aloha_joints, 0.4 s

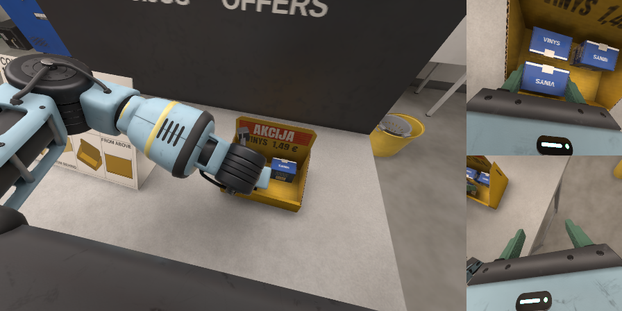R joints 145 107 -104 136 -87 68 0, 385 -396 1001, 51 29 -81, 50 -87 1, 80. L joints 116 19 -108 117 -129 79 103, 471 36 846, 49 -2 -87, -5 -100 -1, 70. Torso joints 401. Base. Head 12 52. Camera 190 16 1298, 60 13 -79, 21 -98 0
[2.030, 0.338, -1.890, 2.045, -2.252, 1.383, 1.800, 0.64, 2.524, 1.870, -1.818, 2.371, -1.523, 1.191, -0.002, 0.73, 0.401, 0.000, 0.000, 0.000, 0.208, 0.909]

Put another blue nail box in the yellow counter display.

[1.992, 0.332, -1.919, 2.023, -2.301, 1.363, 1.809, 0.77, 2.525, 1.869, -1.818, 2.370, -1.522, 1.192, -0.002, 0.73, 0.400, 0.000, 0.000, 0.000, 0.209, 0.909]
